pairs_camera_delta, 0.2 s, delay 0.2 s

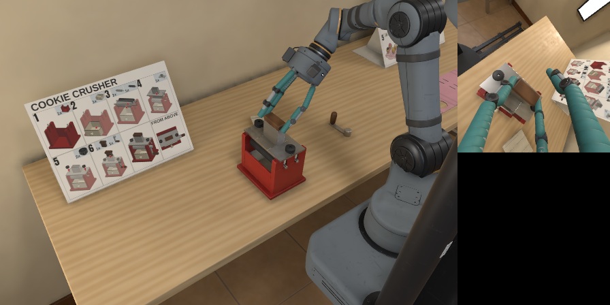R 115 -92 1069, -57 80 20, -60 -24 -76, 77. Base. Camera 872, -1 -74 -67

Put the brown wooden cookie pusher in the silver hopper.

position x=+0 y=+1 z=+1 grip=+15 | base forward=+0 left=+0 turn_left=+0.0
